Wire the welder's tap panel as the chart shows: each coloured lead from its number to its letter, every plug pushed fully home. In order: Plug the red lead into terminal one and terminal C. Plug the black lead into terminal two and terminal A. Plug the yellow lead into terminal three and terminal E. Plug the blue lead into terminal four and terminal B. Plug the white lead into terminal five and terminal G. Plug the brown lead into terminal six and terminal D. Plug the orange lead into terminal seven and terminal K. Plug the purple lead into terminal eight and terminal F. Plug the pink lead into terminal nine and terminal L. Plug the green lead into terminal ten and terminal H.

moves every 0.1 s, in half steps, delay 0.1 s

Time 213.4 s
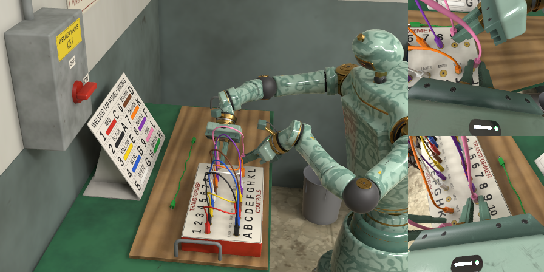C529 R513725613481571432404501527013e561700711 L536723620431563537547499589014e606700535

hold
hold
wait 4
R500504498 L500506498502500500500
R500510496 L500512496
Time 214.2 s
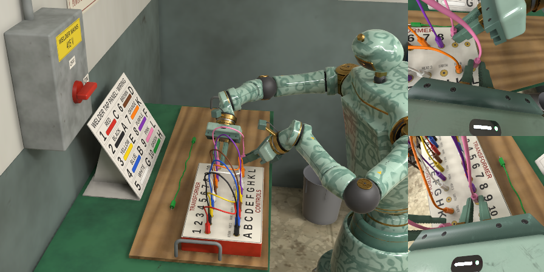C529 R513725613481571432404501527013e561700711 L536723619431562537547499588014e606700535

R500512496 L500512496
R502512500 L502510498
R502514500 L502514500
R502518500 L502516500
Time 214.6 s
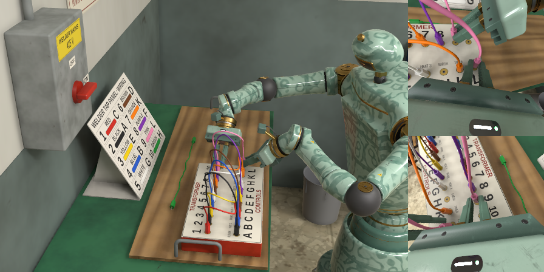C529 R513728612481571432404501527013e561701711 L536726619431562538547498589014e607702534

R500512500 L502512500
hold
hold
hold
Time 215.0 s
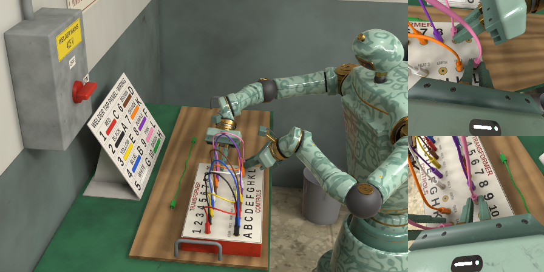C529 R513729612482571432404501527013e561702711 L536728619431562538546498589014e608703534

hold
R500512500 L502512500
R500520500 L502522500
R500530500 L500530500
R500536500 L500536500
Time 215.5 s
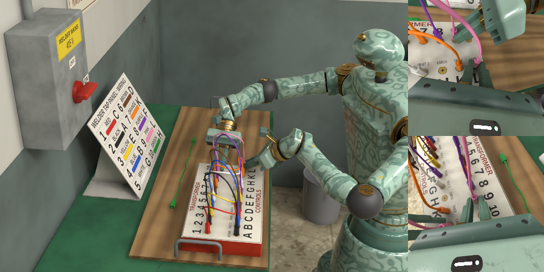C529 R513730613481570431404500527013e561703711 L536728619430560538546499589014e608704534

hold
R500524500 L502526500
R500510500 L500512500
R500498500 L500498500
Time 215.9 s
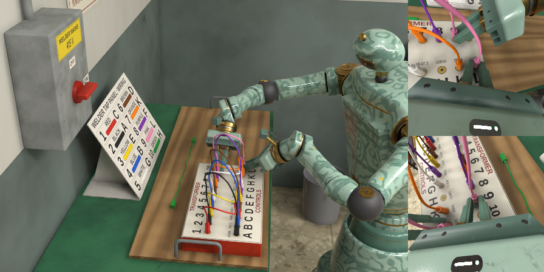C529 R513731612480569430404500527013e561705711 L536729619429559538546499589014e609706534

R500494500 L500494500
hold
L502494500
hold
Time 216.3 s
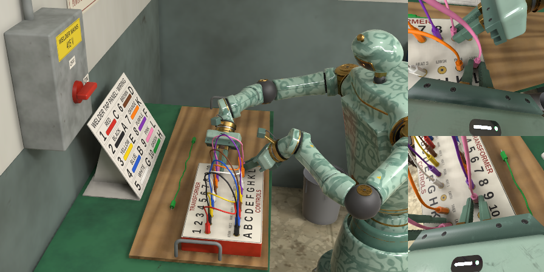C529 R513731612482571432404501527013e561703711 L536729619432563538547498588014e608704534

hold
hold
R502498500500500500500 L502498500500500500500
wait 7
R502498500500500500510 L502498500500500500510
R502498500500500500508 L502498500500500500508
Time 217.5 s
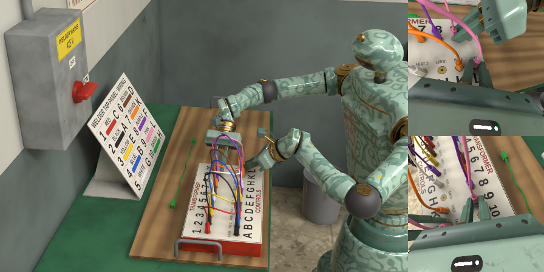C529 R513731612482571432404501527013e561703710 L536729619432563537547498589014e607704534

hold
hold
R502498504 L504500498
R506492517 L517492492
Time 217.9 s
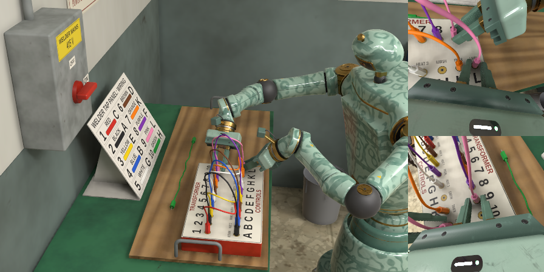C529 R513731612482571432404501527021e561703711 L536729619432563537547498588022e608704534

R510484535498500502500 L534482486500500502500
R517470560 L550470486
R521460581 L561460491
R522448587 L562448503
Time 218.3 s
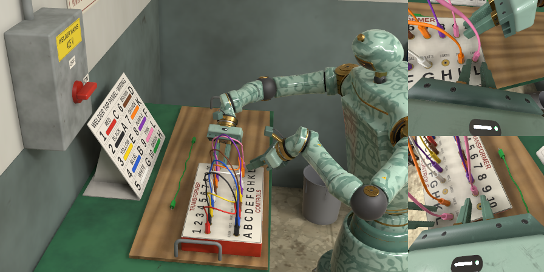C529 R515728620481570432404501527021e562702719 L542726616431562537546498589022e611702531

R520440585498500500500 L557438513
R518432574 L549432514
R515426562 L539424511
R510410537500498500500 L523412507
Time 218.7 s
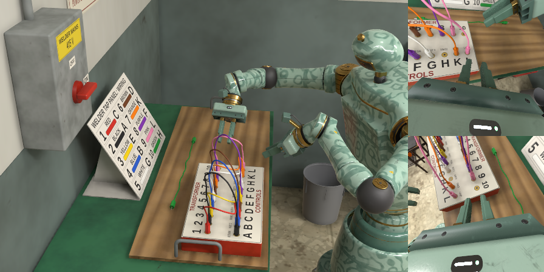C529 R519715637480569431404500528021e565697735 L554714617431562537547499589022e612694528

R504400515 L511402505
R502394502 L502394502
R502392500 L500394500
R502394500 L502396502
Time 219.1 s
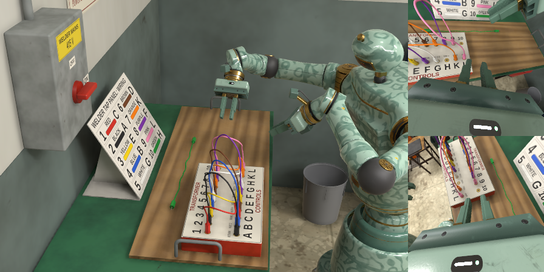C529 R520695642481569430404500527021e565687737 L557693618431562537546499589022e611680530

R502402500 L502402500502498500500
R500424500 L500424500
R500450500 L500450500500500500500
R500476498 L500478500
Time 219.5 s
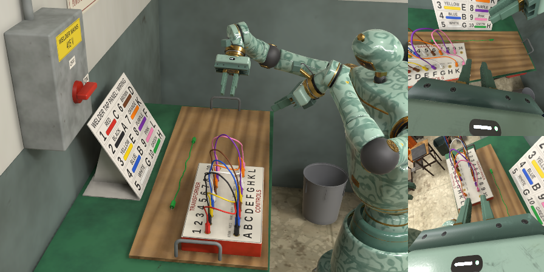C529 R521675643481569431404501527021e565675732 L558674618431562537546498589022e612667533

hold
R502498500
hold
hold
hold
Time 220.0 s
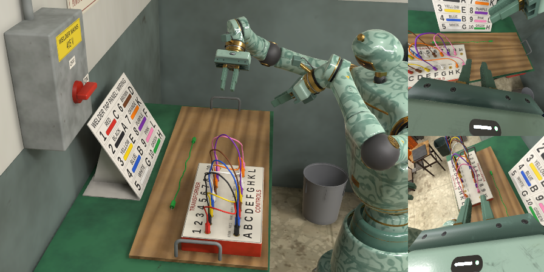C529 R521672642481569430404501527021e565673731 L557671618431563537546498589022e612666533

hold
R502500502 L500500502
hold
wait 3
B502501498
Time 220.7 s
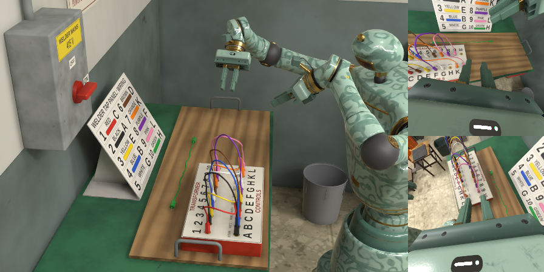C529 R521672643481569430404501527021e565673731 L557671618431563537546498589022e612666533

B504503494
B507505489
B510507486
B512509483
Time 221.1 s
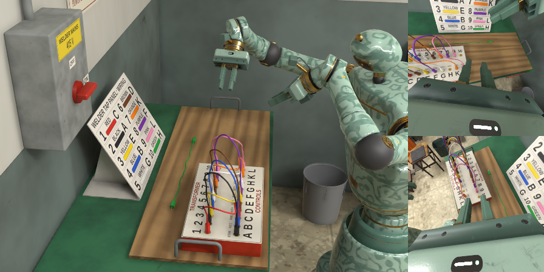C529 R519672644479569431404501529021e565673732 L555671619432563538548498588022e608666533

B515510479
B517512476
B518513473
B520514471
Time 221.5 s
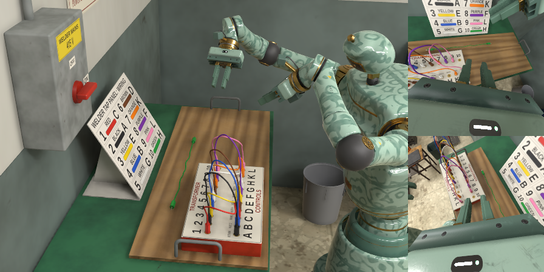C529 R513672649475569432406501535021e565673733 L547671622435563543554498584022e596666532

B521514471
B521514470
B522514470
B521515470
